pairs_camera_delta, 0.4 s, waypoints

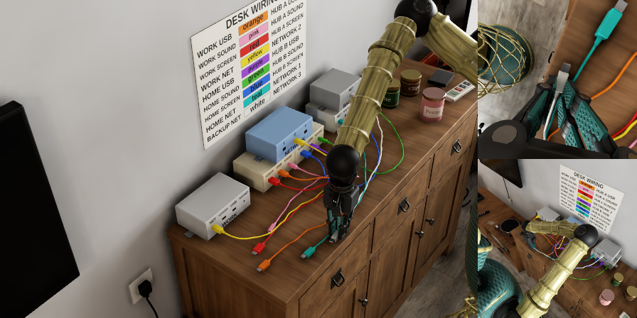R 275 189 1658, 6 79 61, -83 -30 47, 14. Camera 1211, -6 -78 -62

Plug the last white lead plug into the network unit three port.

position x=+0 y=-4 z=-3 grip=-14
